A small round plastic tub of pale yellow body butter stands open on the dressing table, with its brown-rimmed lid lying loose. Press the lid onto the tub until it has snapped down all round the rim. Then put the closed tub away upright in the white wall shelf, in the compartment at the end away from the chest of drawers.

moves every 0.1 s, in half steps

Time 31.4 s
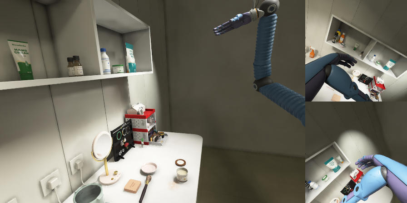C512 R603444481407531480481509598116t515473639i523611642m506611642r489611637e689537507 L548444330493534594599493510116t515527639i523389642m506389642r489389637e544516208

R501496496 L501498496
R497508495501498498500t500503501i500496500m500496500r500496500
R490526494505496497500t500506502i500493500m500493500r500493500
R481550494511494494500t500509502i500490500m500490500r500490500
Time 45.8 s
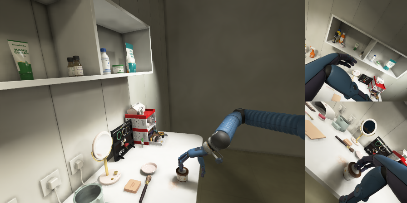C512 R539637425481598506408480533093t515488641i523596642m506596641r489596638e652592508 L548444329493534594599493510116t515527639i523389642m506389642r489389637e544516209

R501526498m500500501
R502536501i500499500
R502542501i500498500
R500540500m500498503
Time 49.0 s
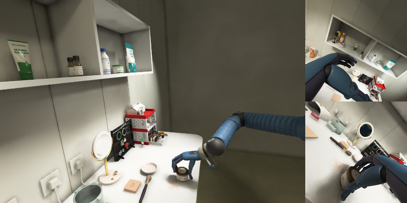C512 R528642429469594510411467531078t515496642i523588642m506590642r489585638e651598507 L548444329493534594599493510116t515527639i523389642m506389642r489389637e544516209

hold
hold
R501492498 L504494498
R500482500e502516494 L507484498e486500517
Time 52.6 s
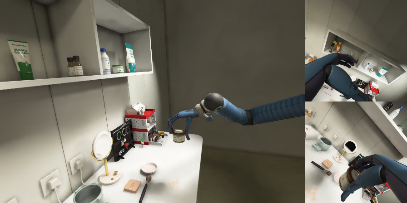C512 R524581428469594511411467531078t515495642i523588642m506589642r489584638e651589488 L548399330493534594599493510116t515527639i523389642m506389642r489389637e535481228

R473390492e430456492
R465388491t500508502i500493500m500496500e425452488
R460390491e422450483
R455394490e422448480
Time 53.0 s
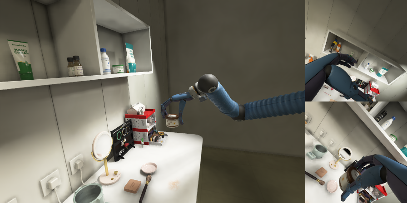C512 R516559426469595511411467531078t515495643i523587642m506589643r489584638e636579486 L548399329493534594599493510116t515527639i523389642m506389642r489389637e535480228

R452396488e422448474
R448398487e423444473
R445400487
R445402490502502501500
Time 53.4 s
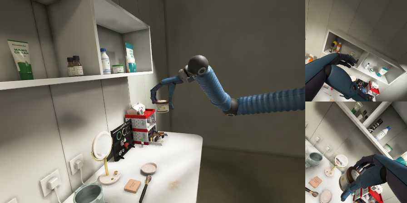C512 R504538424469595511411468531078t515495643i523587642m506589643r489584638e619567480 L548399329493534594599493510116t515527639i523389642m506389642r489389637e535481228

R444400488
R445400487
R447402488
R448400489e443428461
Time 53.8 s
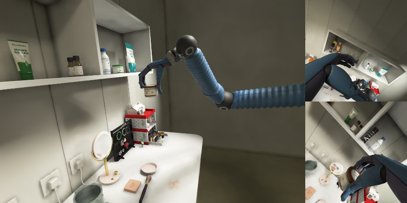C512 R492518421470595511411468531078t515495643i523587642m506589643r489584638e605553472 L548399329493534594599493510116t515527639i523389642m506389642r489389637e535480228

R448400489e446426458
R448398489e449426455
R450400491e453428454
R457402492e459426456
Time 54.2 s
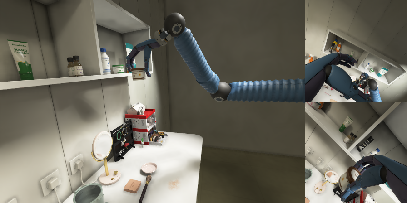C512 R480497418470595511411468531078t515495643i523587642m506589643r489584638e594537463 L548399329493534594599493510116t515527639i523389642m506389642r489389637e535480227

R463410494e468430461
R474432496
R486452498
R494474500
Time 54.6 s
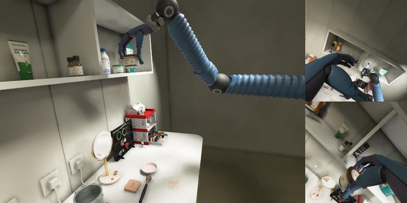C512 R474485417469595511411467531078t515495643i523587642m506589643r489584638e589524456 L548399329493534594599493510116t515527639i523389642m506389642r489389637e535480228

R499486502
R502490501
hold
hold
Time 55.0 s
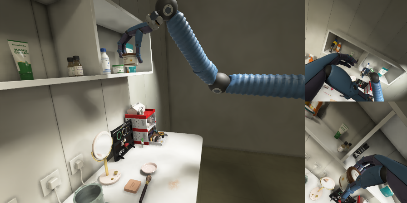C512 R474484417469594511411467531078t515495643i523587642m506589643r489584638e589523455 L548399329493534594599493510116t515527639i523389642m506389642r489389637e535480228

hold
hold
hold
R507496504
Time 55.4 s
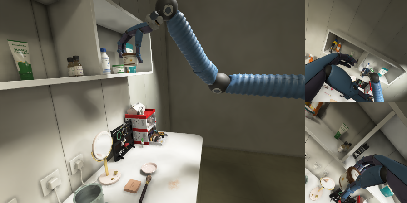C512 R474484417469594511411467531078t515495643i523587642m506589643r489584638e589523455 L548399329493534594599493510116t515527639i523389642m506389642r489389637e535480228

hold
hold
hold
hold
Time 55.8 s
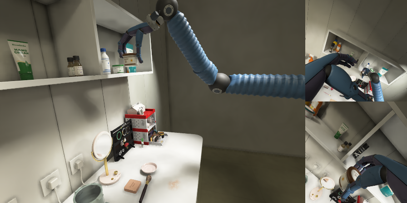C512 R474484417469594511411467531078t515495643i523587642m506589643r489584638e589524456 L548399329493534594599493510116t515527639i523389642m506389642r489389637e535480228

R488496508i498493500
R467496516
R448498524
R435500529
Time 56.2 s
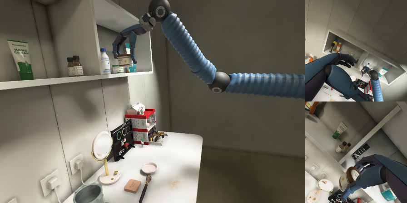C512 R465484421469595511411467531078t515495643i522587643m506589643r489584638e587522453 L548399329493534594599493510116t515527639i523389642m506389642r489389637e535480228

R428502531
R426502531
R427500532
R427500532
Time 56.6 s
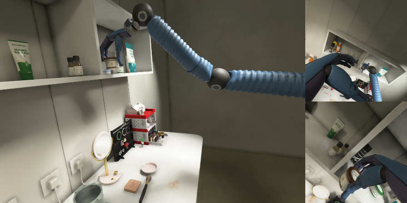C512 R449486427470595511411468531078t515495643i522587643m506589643r489584638e582517444 L548399329493534594599493510116t515527639i523389642m506389642r489389637e535480228

R430502532500500503500e478462449
R437502527
R456508520
R477516512
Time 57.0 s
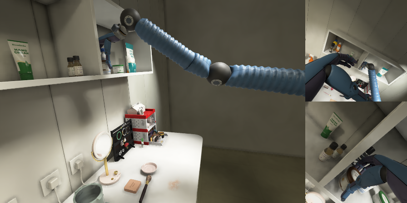C512 R436488432469595511411467531078t515495643i522587643m506589643r489584638e578510435 L548399329493534594599493510116t515527639i523389642m506389642r489389637e535480228

R492520509
R499516507
R503506503
R504500501
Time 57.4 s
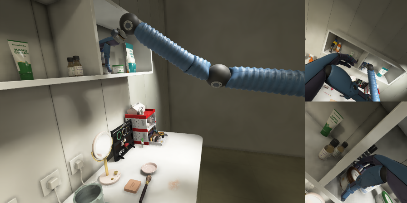C512 R435491432468594511411467531078t515495643i522588643m506589643r489584638e578512435 L548399329493534594599493510116t515527639i523389642m506389642r489389637e535480228

hold
hold
R503498500t500506501i500495500m500497500
R504496501t500502500i500498500m500499500r500499500
